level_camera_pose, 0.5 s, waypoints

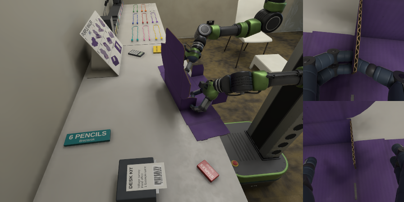R 121 506 784, -69 70 -17, -24 -1 97, 126, tips 0 -74 146, 12 72 147, -12 72 147. L 164 556 548, -68 71 -18, -25 0 97, 0, tips 0 7 128, 12 -7 130, -12 -7 130. Base. Camera 571, -2 68 73, 100 3 0
R530627446431570483476499597126t500500500i500500500m500500500 L541639387432571482475500597000t500500500i500500500m500500500 B500500500

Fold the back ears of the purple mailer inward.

R530627446431571483476499597071t500536505i500475505m500475505 L541640387433572483475500597000t500488493i500512493m500515488
